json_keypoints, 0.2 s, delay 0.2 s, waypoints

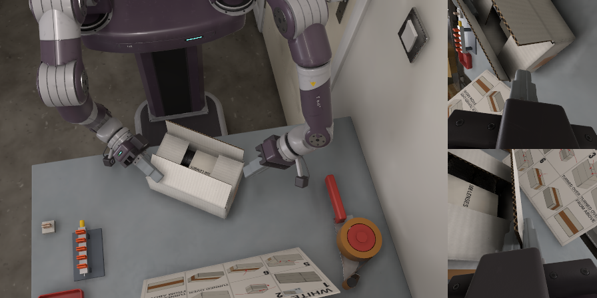R 444 -75 107, 74 62 -28, 60 -39 70, 7. L 489 156 147, 4 -68 -74, -2 74 -68, 0. Base. Camera 895 4 1205, -41 9 -91, 18 98 1
{"right": {"points": [355.9, -149.2, 140.3, 436.1, -69.9, 97.2, 452.3, -80.6, 116.2]}, "left": {"points": [485.0, 237.4, 235.4, 489.3, 163.8, 140.3, 489.7, 149.0, 153.8]}, "base": [0.0, 0.0, 0.000]}

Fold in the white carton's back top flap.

{"right": {"points": [356.8, -148.8, 140.5, 438.5, -70.8, 98.1, 453.1, -80.6, 115.4]}, "left": {"points": [473.8, 244.5, 234.5, 482.1, 168.9, 141.1, 487.8, 155.4, 154.7]}, "base": [0.1, -0.1, 0.000]}
